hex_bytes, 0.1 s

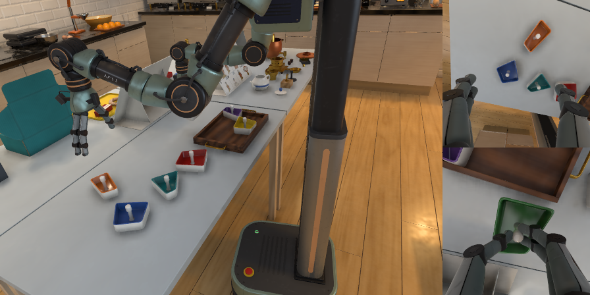R -194 538 1269, 0 100 0, -13 0 -99, 7, tips 0 -13 145, 12 11 146, -12 13 146. L -387 401 745, 0 100 0, 25 0 97, 126, tips 0 75 145, 12 -74 147, -12 -74 147. Base. Camera 686, -4 53 85, 100 7 0

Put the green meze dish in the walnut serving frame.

9347A58098037FD810FFF800800800800800800800800800800800800800800800000800800800800800800800800800800800800
